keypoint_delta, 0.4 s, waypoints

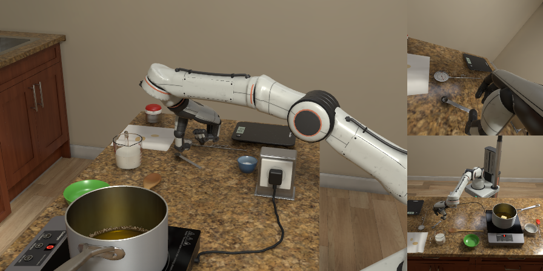R -15 628 1344, -1 99 10, 79 -5 61, 19, tips 24 38 155, 24 95 157, 9 62 105, -14 57 94, -31 55 84. Camera 696, 1 40 92, 100 -2 0

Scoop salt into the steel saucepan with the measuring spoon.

R490573518503500498489501500t500500500i500500500m500500499r500500500l501500499
